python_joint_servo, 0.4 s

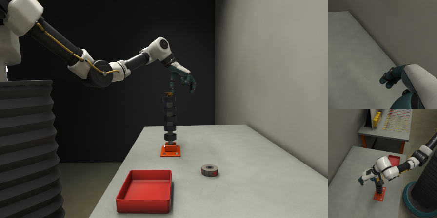R joints 47 -2 66 -22 -81 32, 652 -268 280, 0 0 -100, 83 -55 0, 77, tips 15 2 125, 24 95 126, 7 94 125, -10 40 66, -21 39 60. Torso joints 462. Base. Camera -146 -886 344, 73 67 -14, 67 -74 -3
arm.servo_j([0.814, -0.038, 1.153, -0.378, -1.421, 0.555])
arm.gripper.move(0.077)
arm.move_thumb(0.015, 0.002, 0.125)
arm.move_index(0.024, 0.095, 0.126)
arm.move_middle(0.007, 0.094, 0.125)
arm.move_ring(-0.010, 0.040, 0.066)
arm.move_little(-0.021, 0.039, 0.060)
torso.move(0.462)
base.move(0.000, 0.000, 0.000)

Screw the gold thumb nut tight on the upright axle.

arm.servo_j([0.701, -0.088, 1.363, -0.423, -1.509, 0.524])
arm.gripper.move(0.079)
arm.move_thumb(0.015, -0.001, 0.125)
arm.move_index(0.024, 0.094, 0.126)
arm.move_middle(0.007, 0.095, 0.125)
arm.move_ring(-0.010, 0.041, 0.066)
